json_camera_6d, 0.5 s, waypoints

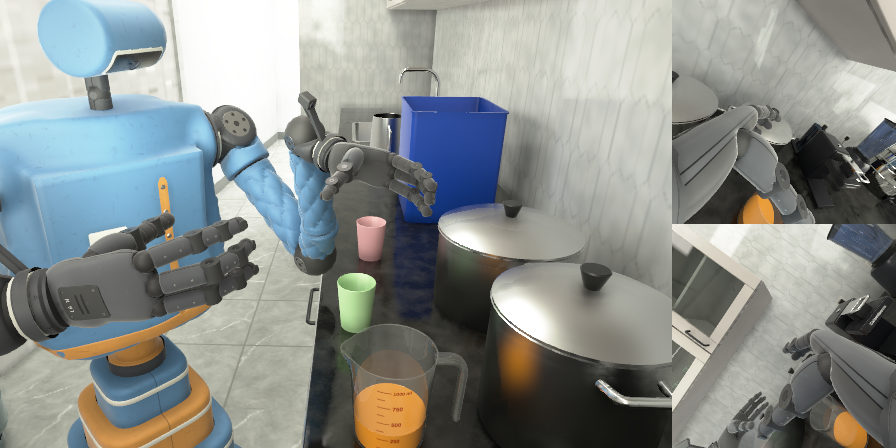R -138 6 478, 59 -43 68, 79 14 -60, 96, tips 17 -13 122, 29 106 124, 6 107 125, -18 107 121. L 61 -41 679, 5 65 -76, -100 2 -6, 96, tips 17 27 115, 31 -120 115, 6 -121 116, -19 -121 113. Camera 548, 1 -92 -38
{"right": {"position": [-0.138, 0.006, 0.478], "rotation": [-0.163, -0.892, -0.421, 0.791, 0.137, -0.596], "gripper": 0.096, "thumb": [0.017, -0.013, 0.122], "index": [0.029, 0.106, 0.124], "middle": [0.006, 0.107, 0.125], "ring": [-0.018, 0.107, 0.121]}, "left": {"position": [0.061, -0.041, 0.679], "rotation": [0.025, -0.758, -0.652, -0.998, 0.016, -0.056], "gripper": 0.096, "thumb": [0.017, 0.027, 0.115], "index": [0.031, -0.120, 0.115], "middle": [0.006, -0.121, 0.116], "ring": [-0.019, -0.121, 0.113]}}

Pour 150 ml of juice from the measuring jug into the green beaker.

{"right": {"position": [-0.138, -0.034, 0.461], "rotation": [-0.163, -0.893, -0.421, 0.790, 0.138, -0.597], "gripper": 0.096, "thumb": [0.017, -0.013, 0.122], "index": [0.029, 0.106, 0.124], "middle": [0.006, 0.107, 0.125], "ring": [-0.018, 0.107, 0.121]}, "left": {"position": [0.062, -0.040, 0.679], "rotation": [0.026, -0.758, -0.652, -0.998, 0.015, -0.057], "gripper": 0.096, "thumb": [0.017, 0.028, 0.115], "index": [0.030, -0.120, 0.115], "middle": [0.006, -0.121, 0.116], "ring": [-0.020, -0.121, 0.113]}}
